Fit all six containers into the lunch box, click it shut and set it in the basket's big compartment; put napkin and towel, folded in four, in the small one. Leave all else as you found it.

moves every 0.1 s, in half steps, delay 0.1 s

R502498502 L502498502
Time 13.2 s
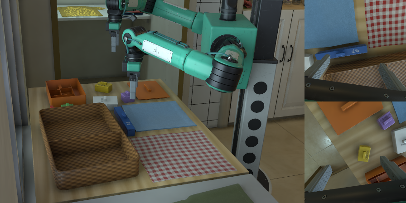C523 R458625709501600500498500400110e493582794 L486635598500600499498499400110e561594543

R502492502 L502492502
R502478502e498484498 L502478502e496480502
R502462502e498466498 L502460502e498462500
R504452502e500456498 L504452502e498452500
R504454502e500460498 L504454502e496458502
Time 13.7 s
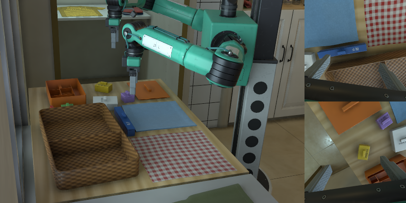C523 R458618709501600500498500400110e494575794 L487628598500600500498500400110e561587543

R502460502e498464498 L502460502e496462502
R500474502e498472498 L500474502e496468500
R502492502
hold
hold
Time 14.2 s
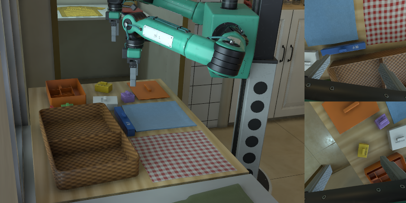C523 R458613709501600500498500400110e493569794 L486622598500600500498500400110e561581543

hold
hold
B500502502
B501509511
B503520524
B504532536
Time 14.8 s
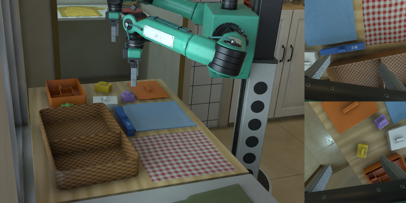C523 R458612704501600499500499400110e490569786 L489622594500600499500499400110e566581537

B505542547
B505550557
B505556566
B505561571
B505563574
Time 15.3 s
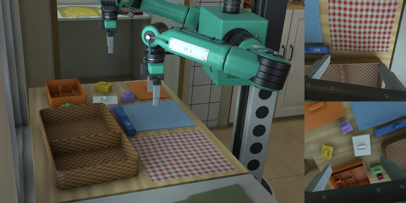C523 R459612647501600500521500402110e472569731 L512622545500600499521499402110e602582505

B505564574
B505562572
B506559568
B505552561
B504545552
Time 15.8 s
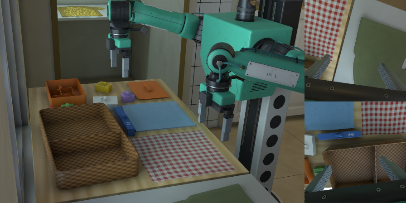C523 R479612576501600501547500412110e468569663 L557622492500600500547500412110e653581479

B504536542
B503525530
B502514517
hold
hold
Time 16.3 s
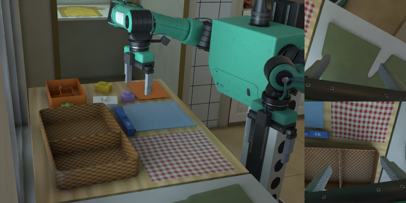C523 R493612548501600501557500418110e471569639 L580622474500600500557500418110e672581473

hold
hold
hold
hold
hold
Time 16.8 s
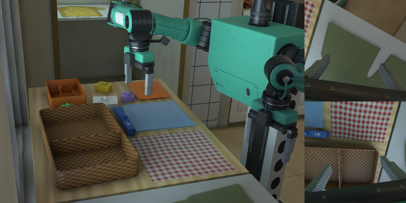C523 R493612548501600501557500418110e471569638 L580622474500600500557500418110e673582473

hold
hold
hold
R498510520500502500460
R492524542500504500460
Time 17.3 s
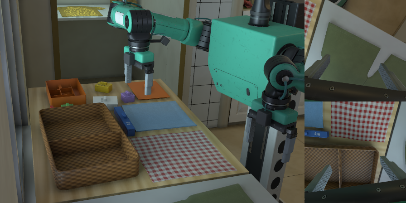C523 R492612549501600501557500418110e470570640 L580622475500600499557500418110e672581473

R485538568500508500460
R483548584500510500478
R481552590498510500500
R481554590500512500500
R483554592500512500500e489530590
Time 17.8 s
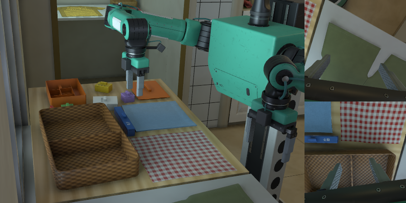C523 R488625568500600500550500413062e465578661 L580622475500600499557500418110e673581474

R483554592500510500500e495526592
R481554592500510500500
R481554592500512500500
R481554592500512500500
R481554592502510500500
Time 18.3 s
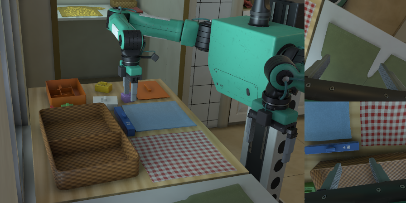C523 R483640593500600500540500408062e466586688 L580622475500600500557500418110e673582473

R483554588502510500500
R483550582500510500500e525520582
R487538566500508500500
R492524546500506500500
R498512524
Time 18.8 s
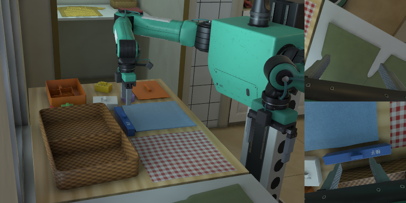C523 R478653614500600500532500405062e472592708 L580622475500600499557499418110e672582473

hold
hold
hold
hold
hold
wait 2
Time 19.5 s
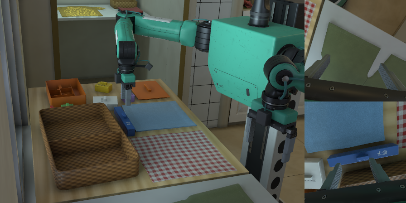C523 R478654616500600500531500405062e472592709 L580622475500600499557499418110e672582473

hold
R498512492500498502488
R496528482
R496540478500498500500
R494540480500496500500
R498534488
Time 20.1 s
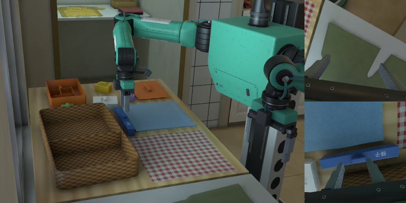C523 R477662611500600501533501406050e470595703 L580622475500600499557499418110e672582473

R500528494
R502524500
R500522502
R500512502
R502504502
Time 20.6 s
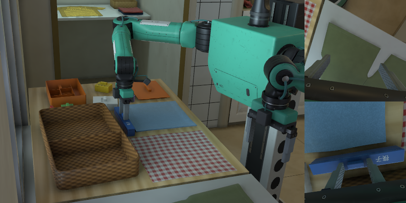C523 R477669611500600500533500406050e469598702 L580622475500600499557499418110e672582473

hold
hold
R500498502500500500460
R500498502500500500460
R502498500500500500460
hold
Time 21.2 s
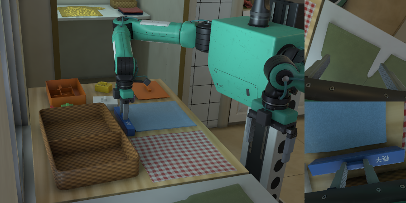C523 R477669611500600500533500406035e469598702 L580622475500600499557499418110e672582473

R500488502
R500466502
R502442502e500474504
R502422502e502466506
R496422508500502500500e504468512
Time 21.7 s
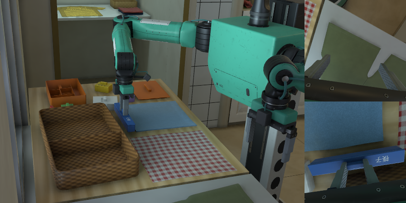C523 R477660611500600500533500406035e470593703 L580622475500600499557499418110e672582473

R490438516500506500500
R488458518500516500500
R488476518500528500500
R488488518500534500500
R486492520500536500500
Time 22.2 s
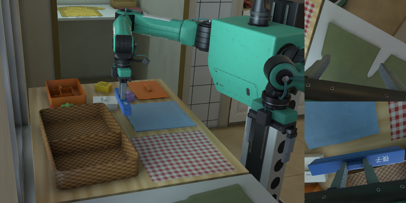C523 R474647614500600500518500402035e472589708 L580622475500600499557499418110e672582473

R486492522500536500500
R484494524498536500500
R484498526498538500500
R484500528500538500500
R482498528500536500500e510498516
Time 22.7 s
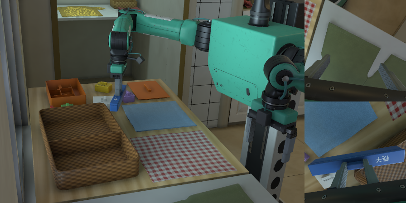C523 R469647620500600500483500402035e475590714 L580622475500600499557499418110e672582473

R482498526500536500500e510496516
R482500526500538500500e510498516
R482498526500536500500
R482496526500536500500
R484498526500536500500
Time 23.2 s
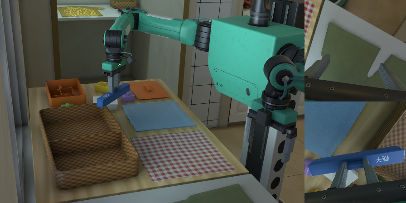C523 R464646627500600500450500414035e478590720 L580622475500600499557499418110e672581473

R484498526500536502500
R482498526500536502500
R482498526500536500500
R482498526500538500500
R482498526500538500500
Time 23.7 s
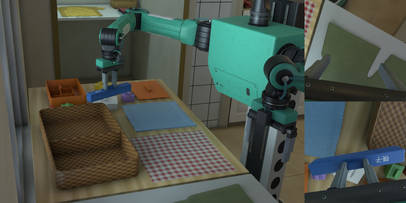C523 R459646634500600500423500436035e481591725 L580622475500600499557499418110e672581473

R482498526498536500500
R482498526498536500500
R482498528500536500500
R482498530500536500500
R480500532500536500500
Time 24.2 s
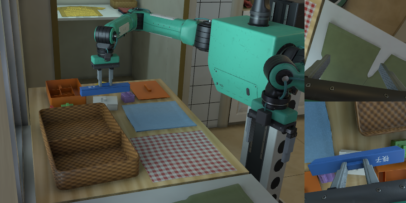C523 R453646641500600500406500467035e485592730 L580622475500600499557499418110e672581473

R478500532500536500500
R476498534500536502500
R476496534500538502500
R476498534500538500500
R476498534500536500500
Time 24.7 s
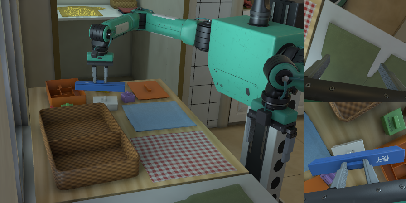C523 R447647650500600500400500502035e488593734 L580622475500600499557499418110e672581473

R476498532500536500500e510494508
R478498532500536500500
R478498534500536502500
R478498534500536502500
R476496534500536500500
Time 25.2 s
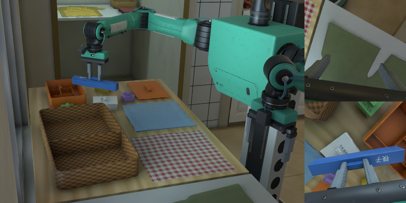C523 R440647659500600500407500537035e491592738 L580622475500600499557499418110e672581473

R476498534500538500500
R478500534500538500500
R478500532500536500500
R478500532500536500500
R478504532500536502500
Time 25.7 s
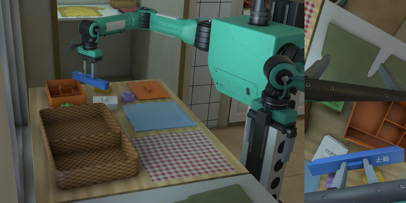C523 R433647668500600500426500567035e493593739 L580622475500600499557499418110e672581473

R478506532500536502500
R478506532500536500500
R478506532500536500500
R480508530500536500500
R482508528500534500500
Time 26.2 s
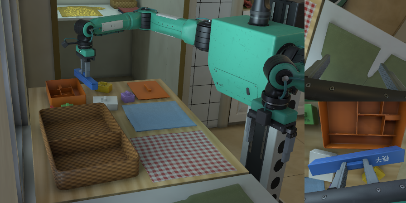C523 R426649677500600500454500589035e494593741 L580622475500600499557499418110e672581473

R488506522500524500500
hold
R500498502
hold
hold
